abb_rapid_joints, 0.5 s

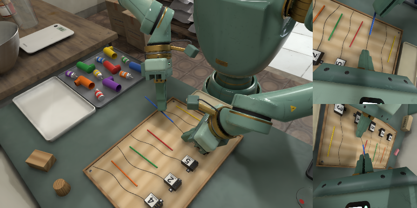R joints 116 4 -95 72 -113 71 -72, 640 100 100, 39 36 -85, 72 45 52, 3. L joints 99 45 -86 78 138 -75 146, 634 178 28, 10 -63 -77, -99 -17 0, 0. Torso joints 193. Camera 919 392 506, -47 -53 -70, -69 72 -8
T_ROB_R: MoveAbsJ [115.9,3.5,-94.9,71.7,-113.0,71.1,-71.6], vmax, fine, tool0;
T_ROB_R: g_MoveTo 3.2;
T_ROB_L: MoveAbsJ [99.4,45.0,-85.9,78.5,138.1,-74.9,146.0], vmax, fine, tool0;
T_ROB_L: g_MoveTo 0.0;
Set_torso [192.9];

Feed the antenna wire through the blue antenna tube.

T_ROB_R: MoveAbsJ [116.2,0.1,-96.6,69.1,-113.7,72.3,-71.9], vmax, fine, tool0;
T_ROB_R: g_MoveTo 0.0;
T_ROB_L: MoveAbsJ [101.7,44.1,-87.6,78.5,136.9,-77.3,149.5], vmax, fine, tool0;
